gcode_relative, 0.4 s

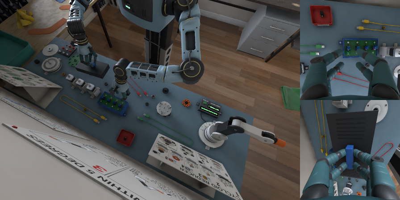R 404 -172 999, 21 14 -97, -93 -26 -24, 9, tips 19 -14 130, 19 12 130, -19 12 130, -19 -13 130. L 463 113 970, 31 -8 -95, 17 -98 14, 30, tips 19 23 131, 19 -24 130, -19 -23 131, -19 23 131. Base. Camera 628 463 1684, -32 -24 -92, -59 80 0

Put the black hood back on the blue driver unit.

T1 G91 G1 X35.5 Y83.5 Z1.5 A-0.3 B1.9 C-1.9 S0.0
T2 G91 G1 X-18.3 Y91.6 Z-3.0 A4.2 B0.1 C0.5 S30.5
